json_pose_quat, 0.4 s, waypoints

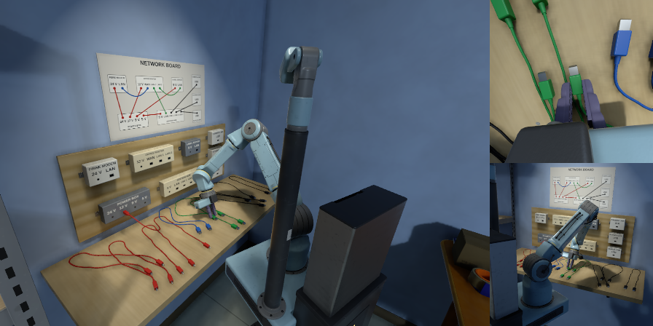R 432 138 872, -42 -10 -90, -23 97 0, 15. Base. Camera -395 556 1496, 76 -54 -36, -56 -83 6
{"arm": {"position": [0.432, 0.138, 0.872], "rotation": [0.218, 0.114, -0.969, 0.025], "gripper": 0.015}, "base": [0.000, 0.000, 0.000]}

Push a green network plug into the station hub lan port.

{"arm": {"position": [0.430, 0.145, 0.915], "rotation": [0.219, -0.098, -0.971, -0.022], "gripper": 0.000}}
